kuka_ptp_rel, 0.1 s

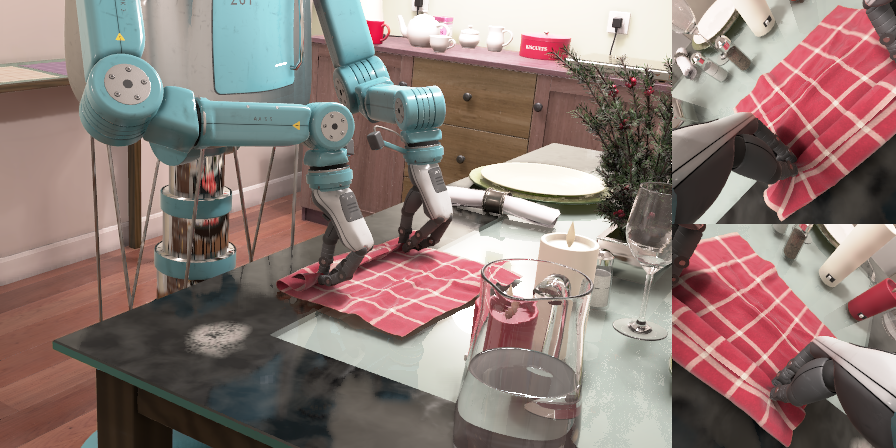R joints 35 26 -67 97 27 -82 65, 369 -103 23, -42 2 -91, 91 -4 -42, 0, tips 15 39 126, 22 50 126, 4 48 126. L joints 19 13 -39 95 12 -88 36, 379 107 23, -42 2 -91, -91 4 42, 0, tips 15 -38 125, 21 -50 126, 4 -48 126. Torso joints 368. Base. Camera 1064 -1104 490, -54 79 -30, 81 58 6

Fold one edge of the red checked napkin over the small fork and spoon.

R: PTP_REL {A1 -0.17, A2 0.20, A3 -0.27, A4 0.58, A5 -1.45, A6 0.24, A7 0.59}
R: GRIP(11.4)
R: SET_thumb({thumb_x -0.5, thumb_y -10.4, thumb_z 1.0})
R: SET_index({index_x 0.5, index_y 9.6, index_z 1.0})
R: SET_middle({middle_x 0.0, middle_y 8.8, middle_z 0.5})
L: PTP_REL {A1 0.08, A2 0.73, A3 -0.96, A4 0.61, A5 -0.40, A6 0.89, A7 1.00}
L: GRIP(12.1)
L: SET_thumb({thumb_x -0.5, thumb_y 9.8, thumb_z 0.9})
L: SET_index({index_x 0.5, index_y -9.7, index_z 0.5})
L: SET_middle({middle_x 0.0, middle_y -8.3, middle_z 0.5})
